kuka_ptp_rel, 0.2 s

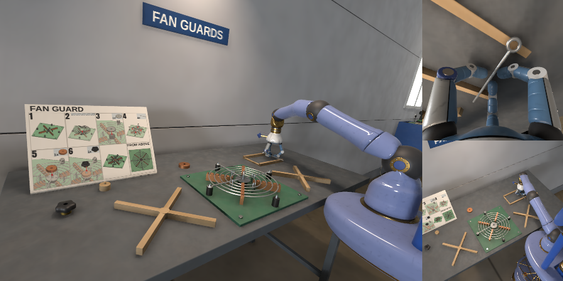R joints -2 65 -37 51 34 73 63, 667 -144 13, -1 0 -100, -1 -100 1, 20, tips 0 -18 133, 15 9 133, -15 9 133. Torso joints 515. Base. Camera -95 904 395, 77 -59 -25, -58 -81 10

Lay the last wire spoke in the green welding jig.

PTP_REL {A1 0.03, A2 0.07, A3 0.02, A4 -0.09, A5 0.01, A6 0.01, A7 0.03}
GRIP(13.2)
SET_thumb({thumb_x 0.0, thumb_y 5.1, thumb_z 0.1})
SET_index({index_x -4.7, index_y -3.0, index_z 0.1})
SET_middle({middle_x 5.2, middle_y -3.2, middle_z -0.1})
